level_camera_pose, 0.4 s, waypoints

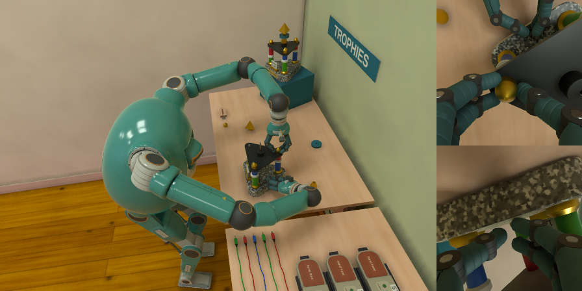R 117 997 868, -50 41 76, -87 -25 -43, 4, tips 0 -11 146, 12 10 147, -12 10 147. L 149 880 931, -1 100 1, -100 -1 0, 14, tips 0 15 146, 12 -16 146, -12 -16 146. Base. Camera 1056, -8 66 74, 99 11 0
R529749467450541576413475457004t500500500i500500500m500500500 L537720483499600501400499500014t500500500i500500500m500500500 B500500500

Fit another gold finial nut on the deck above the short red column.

Rm500500499 L538720483500600501435499576000t500485494i500511496m500510496
